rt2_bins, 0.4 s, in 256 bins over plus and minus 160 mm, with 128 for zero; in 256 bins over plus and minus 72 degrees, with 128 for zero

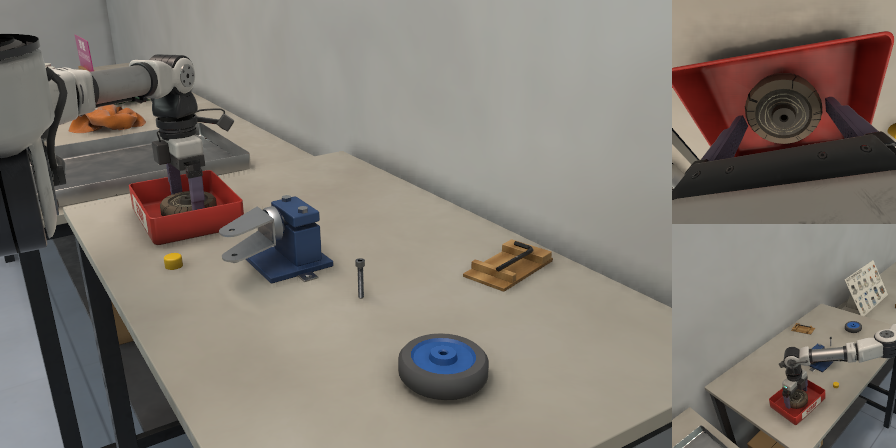R 668 526 34, 0 -1 -100, -16 -99 1, 110. Base. Camera 139 -566 473, 57 72 -39, 77 -63 -4

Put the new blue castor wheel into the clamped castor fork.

0 127 105 183 128 128 128 1 128 128 128
